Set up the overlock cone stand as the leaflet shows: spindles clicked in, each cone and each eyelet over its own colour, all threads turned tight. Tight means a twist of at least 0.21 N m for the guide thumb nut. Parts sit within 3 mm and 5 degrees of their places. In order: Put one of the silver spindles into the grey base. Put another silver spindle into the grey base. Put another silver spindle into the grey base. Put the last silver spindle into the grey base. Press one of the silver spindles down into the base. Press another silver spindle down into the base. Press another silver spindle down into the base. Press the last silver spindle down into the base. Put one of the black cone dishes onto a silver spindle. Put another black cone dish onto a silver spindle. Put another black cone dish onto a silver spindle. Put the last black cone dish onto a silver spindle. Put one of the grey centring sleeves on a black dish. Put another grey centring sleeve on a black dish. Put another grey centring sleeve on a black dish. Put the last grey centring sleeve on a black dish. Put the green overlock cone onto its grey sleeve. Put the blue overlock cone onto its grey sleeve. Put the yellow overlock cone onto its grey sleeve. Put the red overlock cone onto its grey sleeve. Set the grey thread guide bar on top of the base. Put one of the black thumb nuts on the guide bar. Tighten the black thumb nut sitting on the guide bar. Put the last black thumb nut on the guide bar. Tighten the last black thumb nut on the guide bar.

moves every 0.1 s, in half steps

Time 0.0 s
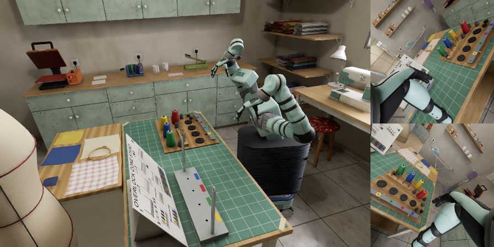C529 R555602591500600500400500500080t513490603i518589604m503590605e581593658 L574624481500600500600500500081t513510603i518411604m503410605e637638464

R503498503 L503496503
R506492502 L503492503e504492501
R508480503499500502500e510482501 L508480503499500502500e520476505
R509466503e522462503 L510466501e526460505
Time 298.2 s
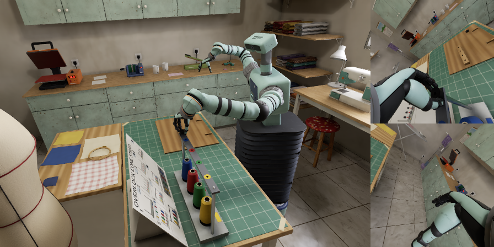C529 R538617676500600501411500545080t513490603i518589604m503590605e620591705 L493622455500600500574500432024t512480605i520443605m505443605e577600451

L504498501500396500500t500501500i500497500m500497500
L501496502499394502500t500503500i500496500m500496500
L501498502499396502500
L500496500499396502500t500503500
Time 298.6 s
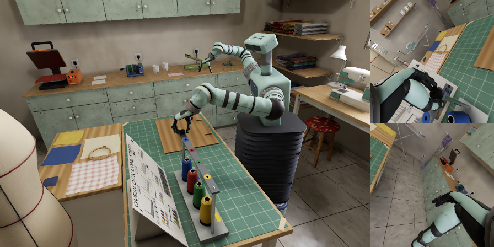C529 R538617677500600501411500545080t513490603i518589604m503590605e620591705 L494623455501600500600499505030t512482605i520439605m505439605e588595447

L500496500500396500500
L500496500500394500500t500501500
L500496500499394502500
L502496501498394499500t500495500i500503500m500503500
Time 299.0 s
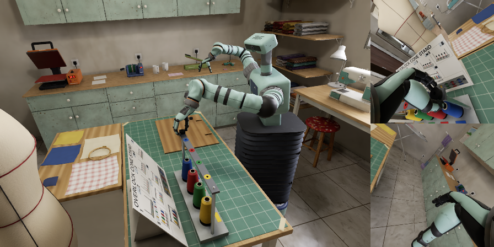C529 R538617677500600501411500545080t513490603i518589604m503590605e620591705 L493623455500600501566500575033t512483605i520438605m505438605e579594451

L502496499498394499500t501493500i500505500m500505500
L502496499498402499500t500493500i500505500m500505500
L504494501498440499500t500498500i500505500m500505500
L504494501498480499500t501495499i500501500m500501500
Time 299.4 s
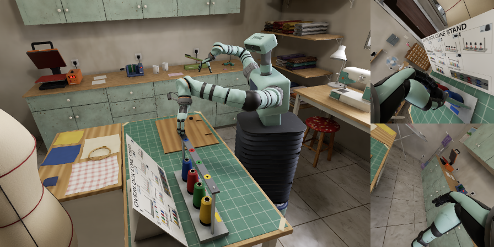C529 R537617677500600500411500545080t513490603i518589604m503590605e620591705 L493622455499600500506500600023t511479605i520444605m505443605e567591460

Lt502491498i499502499m500502499
Lt502489497i499503499m500503498
L502498499500508500500t502489497
L502498499501544498500t502488497i499506499m500505499
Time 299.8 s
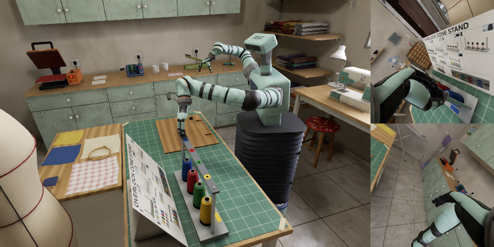C529 R538617677500600500411500545080t513490603i518589604m503590605e620591705 L493623455500600500507500600021t512477605i520444605m505443605e567591460

L502498499501586498500m500505499e551514455
L502498499500606500500t501489497
L502498499502608501500
L502498501502608501500
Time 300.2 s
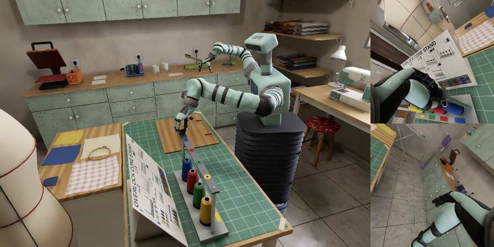C529 R538617676500600500411500545080t513490603i518589604m503590605e620591705 L493623455501600500571500570020t512477604i520444605m505444605e580594450

L502498501500610500500
L501496502500610500500
L502496501502608501500
L502496501502608501500
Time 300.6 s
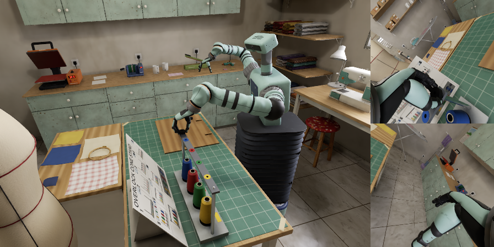C529 R538617676500600501411500545080t513490603i518589604m503590605e620591705 L493623455501600500600499495021t512477604i520444605m505444605e587596447

L502496501500608500500
L503496503500608500500
L503496503500600500500t499491498i500504499m500503499
L503496503499556502500t500497500i500502500m500501500
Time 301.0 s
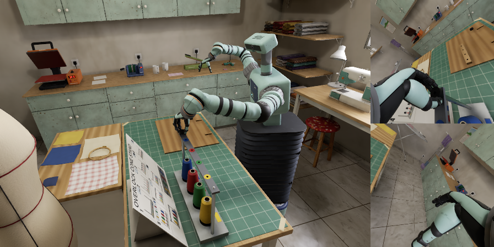C529 R537617676500600501411500545080t513490603i518589604m503590605e620591705 L493623454500600500566500425021t512477604i520444606m505444605e573601452

L503496503498502499500t500501500i500499500m500499500
L506496502499450498500t500501500i500498500m500498500
L504496501498412499500t500501500i500497500m500497500
L504498501498398499500t501501500i500497500m500497500
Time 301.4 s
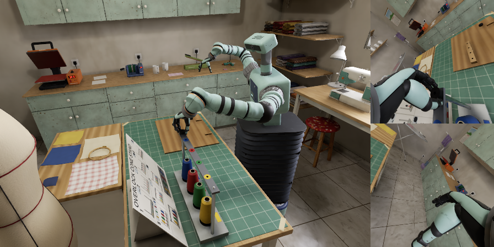C529 R538617676500600501411500545080t513490603i518589604m503590605e620591705 L493623455501600499585499448025t512480605i520442606m505442605e581600449

L501498502499396502500t501504500i500496500m500496500
L499496502499396502500m500497500
L499496502499396502500
L500496500499394502500
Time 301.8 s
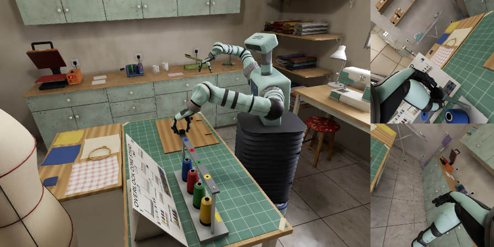C529 R538617677500600500411500545080t513490603i518589604m503590605e620591705 L493623455501600499597499525032t513483605i520438606m505438605e586596447

L502496501499394502500
L502496501500396500500e447490532
L502496499500394500500t500495500i500504500m500503500
L502496499498394499500t500493500i500506500m500505500
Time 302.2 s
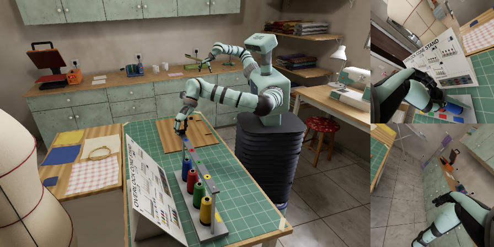C529 R538617676500600501411500545080t513490603i518589604m503590605e620591705 L493623455500600501549499587031t513483605i520439606m505438605e576594453

L502496501498402499500i500506500m500505500
L502494501498440499500t500498500i500504500m500505500
L504496501498486499500t501495498i500502499m500501499
L504498499501542498500t502491498i499503499m500502499
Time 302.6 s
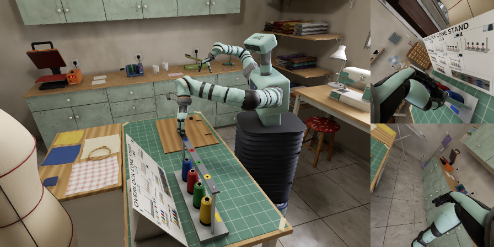C529 R537617677500600500411500545080t513490603i518589604m503590605e620591705 L493623455500600499507501600023t512479605i520444606m505443606e567591460

L504498499501586498500t502488497i499504498m500503498
L504498499500604500500i499505498
L502496499500610500500i500506498m500505498
L502496501502610501500m500504499
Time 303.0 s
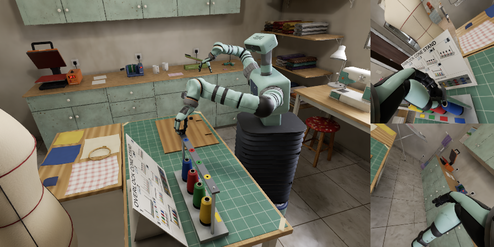C529 R538617677500600500411500545080t513490603i518589604m503590605e620591705 L493623455501600499571500570021t513477604i520443605m505443605e580595450

L502496501502610501500t500490497
L502496501500610500500
L502496501502608501500
L502496501502608501500e482514505
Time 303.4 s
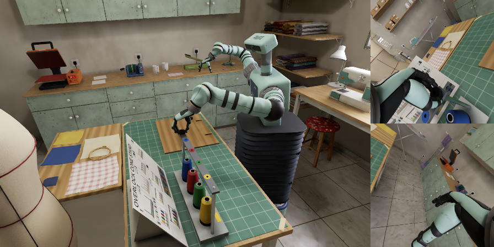C529 R538617676500600500411500545080t513490603i518589604m503590605e620591705 L493623455501600499600499495021t513477604i521444605m505443605e587597446

L502496501502608501500
L503494503500608500500
L503496503499600502500t499492498i499505499m500503499
L503496503499556502500t500497500i500502500m500501500
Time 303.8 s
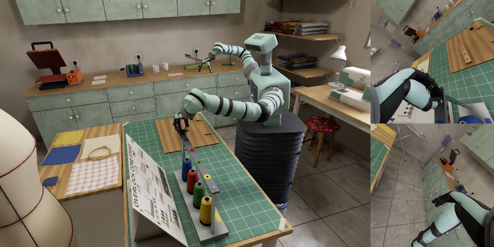C529 R538617676500600501411500545080t513490603i518589604m503590605e620591705 L493623455500600500573500431021t513477604i521444605m505443605e574601452

L503494503500502500500t500501500i500499500m500499500
L504494501499450498500t500501500i500498500m500498500
L504496501499412498500t500501500i500497500m500497500
L504496501500398500500t501501500i500497500m500497500
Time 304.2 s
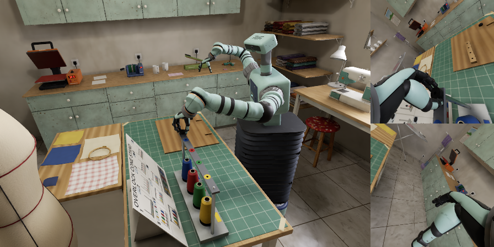C529 R538617676500600501411500545080t513490603i518589604m503590605e620591705 L493623455501600500585499448025t512480605i521442605m506442605e581600449

L501498502499396502500t501502500
L501498502499396502500t500503500i500498500m500498500
L499498502499396502500
L500498500500394500500
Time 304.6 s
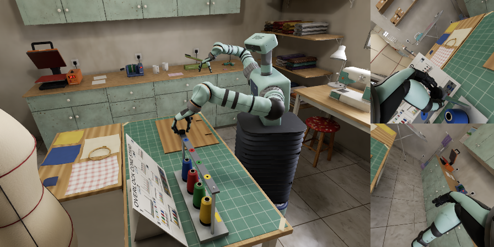C529 R538617677500600500411500545080t513490603i518589604m503590605e620591705 L494623455501600500599499515030t513482605i521440605m506439605e587596447

L500496500500394500500
L502496499499394502500i499499500
L502496499498394499500t500496500i499502500m500502500e435486543
L502496501498394499500t500494500i500504500m500505500
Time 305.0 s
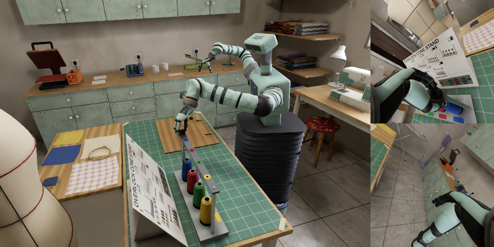C529 R538617677500600501411500545080t513490603i518589604m503590605e620591705 L493623455500600501558499582031t513482605i520439605m506439605e576594453

L502494501498402499500i500504500
L502494501498440499500t500496500i500504500m500505500
L502494501498480499500t501498499i500499500m499500500
Lt502494498i500501500m500502499
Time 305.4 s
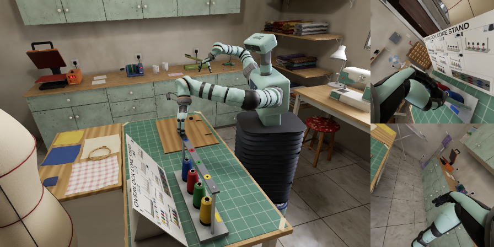C529 R537617677500600500411500545080t513490603i518589604m503590605e620591705 L493622455499600500505500600023t511479605i520443605m506443606e567591460

Lt502490497i499503499m500504498
L502498499501508498500t502488497
L502498499501546498500i499504499
L502498499502586501500m500504499
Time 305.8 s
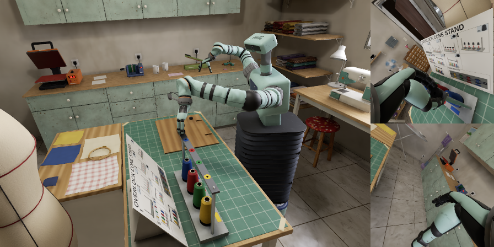C529 R538617677500600500411500545080t513490603i518589604m503590605e620591705 L493623455501600500519500598021t512477604i519444605m505444605e569592458

L502498499502604501500
L502498499500608500500
L502498501500610500500i500504499
L501498502500610500500
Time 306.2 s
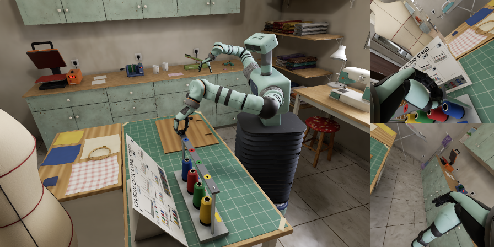C529 R538617676500600500411500545080t513490603i518589604m503590605e620591705 L493623455501600500584500554021t513477604i519443605m505444605e583595448

L501496502502610501500
L502496501502608501500
L502496501502608501500
L503496503500608500500t500490498
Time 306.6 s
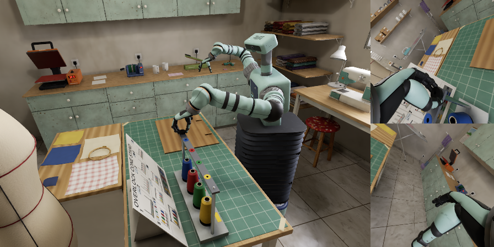C529 R538617676500600501411500545080t513490603i518589604m503590605e620591705 L493623455501600500597499475021t513477604i520443605m505444605e585598447

L503496503499610502500
L503496503499600502500t499492498i500503499m500503499
L503496503500556500500t500497499i500501500m500501500
L503496503498502499500t500501500i500499500m500499500e497494503
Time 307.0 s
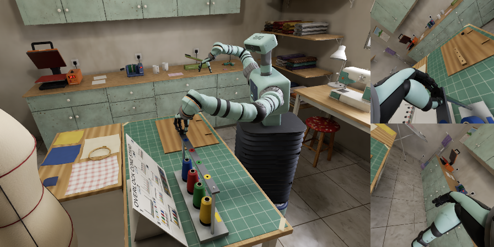C529 R537617676500600501411500545080t513490603i518589604m503590605e620591705 L493623455499600501562501421022t513478604i520443605m505444605e572602453

L505496504496450499500t500501500i500498500m500498500e544486472
L504496501499412498500t500501500i500497500m500497500
L504498501500398500500t501501500i500497500m500497500
L501498502499396502500t501502500
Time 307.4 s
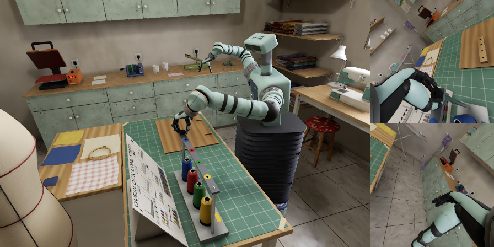C529 R538617676500600501411500545080t513490603i518589604m503590605e620591705 L494623455501600500594499466026t512480604i520441605m505441605e584598447

L499496502499396502500m500498500
L499496502499396502500t500502500
L502496501500394500500
L502496501500394500500i500499500
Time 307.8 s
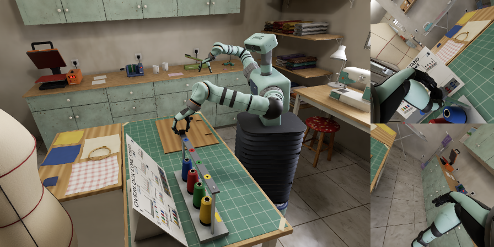C529 R538617677500600501411500545080t513490603i518589604m503590605e620591705 L493623455501600500590499544030t513482604i520440605m505439605e585595448

L501496498499394502500t500501500
L501496498499394502500t500497500i500502500m500502500
L502496501498394499500t500495500i500504500m500504500
L504496501499402498500m500504500
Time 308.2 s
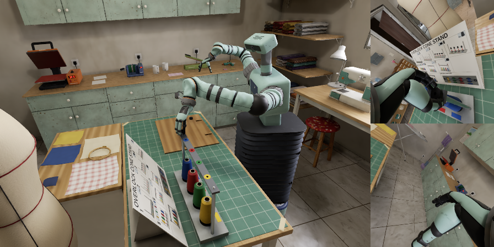C529 R538617676500600501411500545080t513490603i518589604m503590605e620591705 L493623455500600501531500595027t513480604i520441605m505441605e571594456

L502494501498440499500t500496500i500503500m500504500
Lt500501500i500503500m500503500
Lt501496499i499500500m500501499
Lt502492498i500501500m500503499
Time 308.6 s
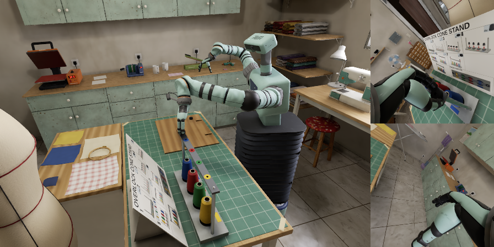C529 R538617677500600500411500545080t513490603i518589604m503590605e620591705 L493622455500600500505500600024t512480605i520444605m505443605e566592460

L504498499500506500500m500502499
L502498501501544498500i500502500
L502498501501586498500m500503499e554516454
L502498499500606500500
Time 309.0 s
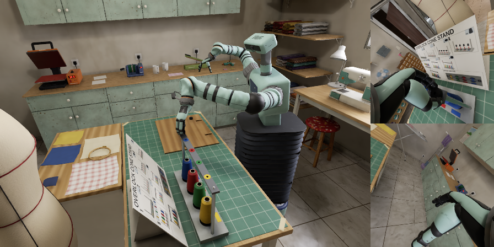C529 R537617677500600500411500545080t513490603i518589604m503590605e620591705 L493623455501600500528500596022t513477604i520443605m505443605e573593455

L502498499502608501500t500494499
L502498501502608501500i500503499
L501498502500608500500
L501498502500608500500
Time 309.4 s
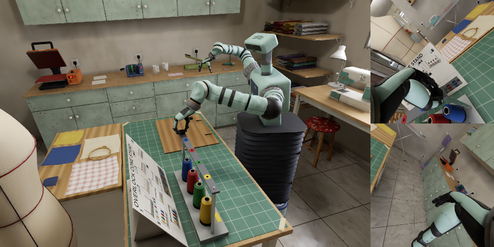C529 R538617676500600501411500545080t513490603i518589604m503590605e620591705 L493623455501600500589500545021t515477604i520443605m505444605e586595447

L502496501502608501500t496496499m500502500
L502496499502608501500t495495499m500503500
L503498497502610501500i500501500m500503499
L503498497502610499500
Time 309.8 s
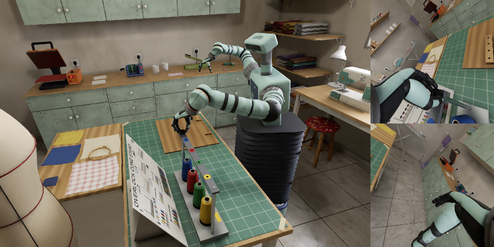C529 R538617677500600500411500545080t513490603i518589604m503590605e620591705 L493622455500600499590500456019t518476604i520445605m505443605e583600448

L503498497500600500500t494497499m500502499
L501500498500556500500t497500500m500501500
L500500500501504498500t501501500i500499500m500499500
L502498501501450498500t500501500i500499500m500498501
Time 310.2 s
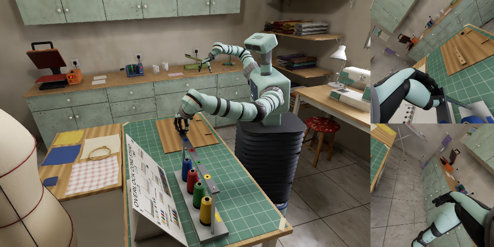C529 R537617676500600501411500545080t513490603i518589604m503590605e620591705 L493622455500600500564500423021t518478605i520444605m505443605e573602453

L504498501499412498500t500502500i500498500m500497500
L504498501500398500500t500502500i500497500m500497500
L502498501499396502500t500503500i500496500m500496500
L501498502499396502500
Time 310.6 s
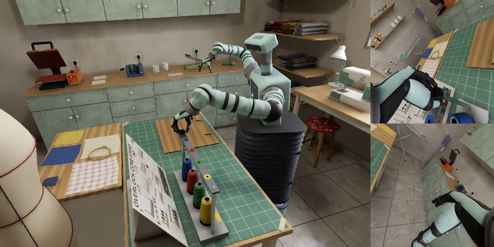C529 R538617676500600501411500545080t513490603i518589604m503590605e620591705 L494623455501600499599499486027t518480605i520441605m505440605e586598447

L499496502501396502500t499503500
L500496500501396502500t497502500
L500496500500394500500t496502500
L501496498500394500500e440490534
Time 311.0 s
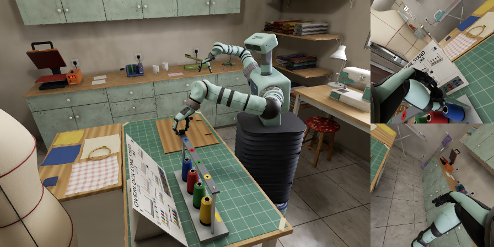C529 R538617677500600501411500545080t513490603i518589604m503590605e620591705 L493623455500600500579499561031t515482605i520439605m505438606e582596449

L502496499500394500500t498497500i500502500m500503500
L502496501498394499500t499494500i500504500m500506500
L502496501498402499500
L502494501498440499500t499495500i500504501m500505500
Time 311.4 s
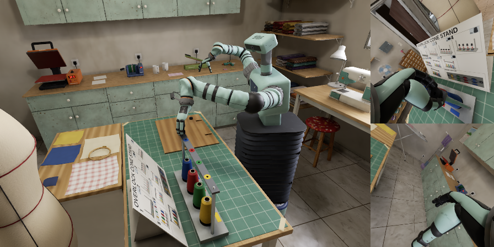C529 R538617677500600501411500545080t513490603i518589604m503590605e620591705 L493623455499600501522499598025t513480605i520442605m505442606e568592458

L502494501498486499500t500497499i499500500m500501499
L504498499499536498500t501493498i499501499m500502498
L505498497501574498500m500503498
L502496499500590500500t501493499i500503500m500504499
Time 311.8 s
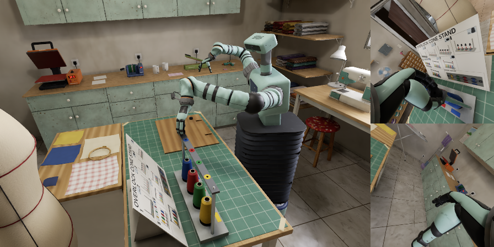C529 R538617677500600500411500545080t513490603i518589604m503590605e620591705 L493623455500600500525500597022t513478604i520443605m505443605e572594455

L502496501500592500500t499494499
L502496501500594500500
L502498501502594501500t496495499i500503499
L502498499502594499500
